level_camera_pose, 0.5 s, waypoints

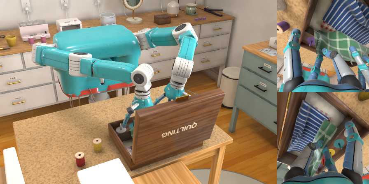R 16 684 936, 1 100 -2, -22 2 97, 0, tips 0 -7 126, 75 0 122, 0 6 127, -75 0 122. L 131 664 1021, -16 96 21, 18 24 -96, 0, tips 0 6 125, 76 0 122, 0 -6 128, -75 0 122. Base. Camera 794, 0 50 87, 100 0 0
R504671484501600498478502597000t500500500i500500500m500500500r500500500 L533666505484596521518524404000t500500500i500500500m500500500r500500500 B500500500

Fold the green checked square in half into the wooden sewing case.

R502667489499600509478491597000t500519489m500472484r499500500 L534666506488597523519525405000t500481488m500529483
